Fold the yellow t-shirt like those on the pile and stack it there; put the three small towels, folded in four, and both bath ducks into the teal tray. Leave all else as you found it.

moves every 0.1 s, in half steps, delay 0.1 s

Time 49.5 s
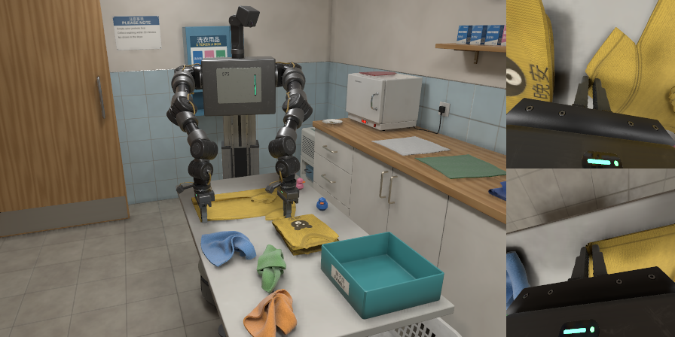C520 R448688603500600499470501596009e425587653 L531688608500600500470500595009e545588660

R499508504 L499508507
hold
hold
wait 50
R500502503 L500494506
R499494504499500499500 L497480509500500500500
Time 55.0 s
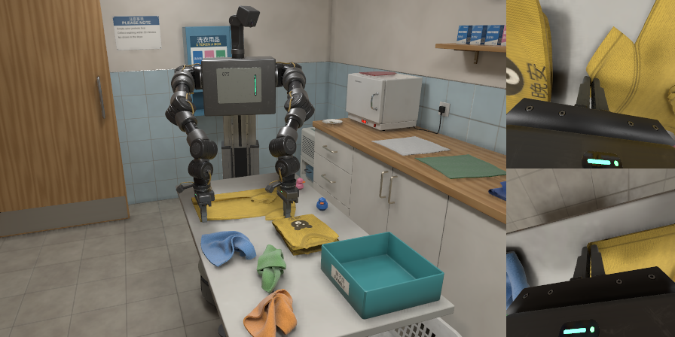C520 R447688604500600499470501596004e424586652 L531688608500600499470501595005e547587660

R497488506 L497466509497500500500
R497484506496500499500 L496460513496500499500
R497484509496500499500 L495458520496500499500
R500484508494500497500 L493458524496500499500
R497484509494500497500 L492456526496500499500
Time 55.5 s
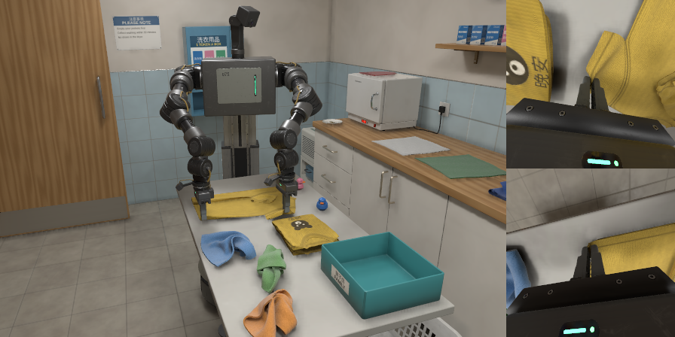C520 R447685605501600497470503595004e418583651 L530681611501600497470503595005e556579659

R496484510494500497500 L491458530494500497500
R495484514496500499500 L488456536494500497500
R495484517496500499500 L486458543496502499500
R496484518493500499500 L485458547494500500500
R493486518493500499500 L487464551494500497500
